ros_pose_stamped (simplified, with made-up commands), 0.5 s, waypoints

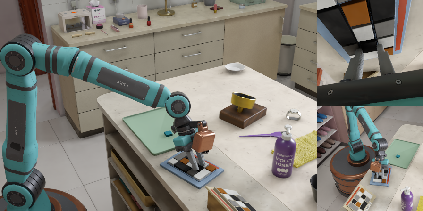R 459 -601 35, 1 -44 -90, 100 2 0, 26. Camera -371 -1311 849, 60 65 -47, 73 -69 -3
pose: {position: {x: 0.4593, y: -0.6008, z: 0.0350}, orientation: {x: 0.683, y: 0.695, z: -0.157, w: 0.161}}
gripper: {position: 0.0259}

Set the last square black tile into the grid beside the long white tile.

pose: {position: {x: 0.4587, y: -0.5999, z: 0.0438}, orientation: {x: 0.683, y: 0.695, z: -0.157, w: 0.161}}
gripper: {position: 0.0479}
